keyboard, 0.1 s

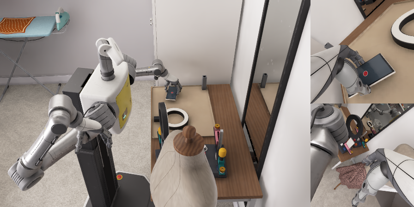R -282 944 846, -8 97 -21, 88 17 45, 104, tips 9 -10 133, 25 112 135, 7 113 135, -11 113 131. L 73 1465 1817, 0 100 0, -98 0 19, 66, tips 11 -7 134, 26 -89 136, 7 -89 135, -11 -44 63. Base. Camera 1515, -2 65 76, 100 4 0

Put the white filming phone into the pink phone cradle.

L> d9 r15 s7 x15 index -1 -1 0
